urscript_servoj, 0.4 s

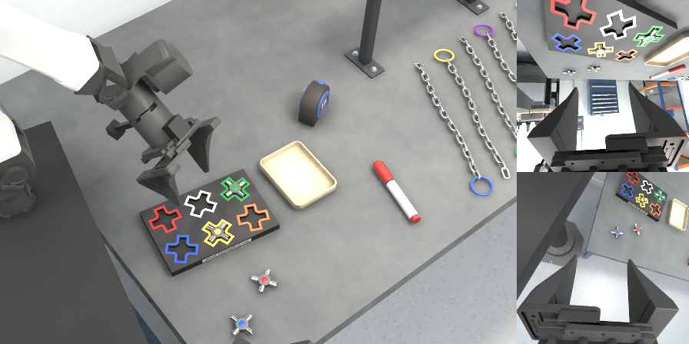R joints 2 -1 131 53 51 66, 271 -152 185, -5 63 -77, 91 35 22, 75. L joints 3 -11 149 12 54 -45, 321 209 113, 37 -62 -69, 85 52 0, 75. Camera 80 -521 1167, 27 53 -80, 90 -44 1
servoj([0.0395, -0.0223, 2.2840, 0.9166, 0.8831, 1.1561]) # right
rq_move(0) # right
servoj([0.0567, -0.2001, 2.6091, 0.2009, 0.9346, -0.7861]) # left
rq_move(0) # left

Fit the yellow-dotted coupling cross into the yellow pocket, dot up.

halt
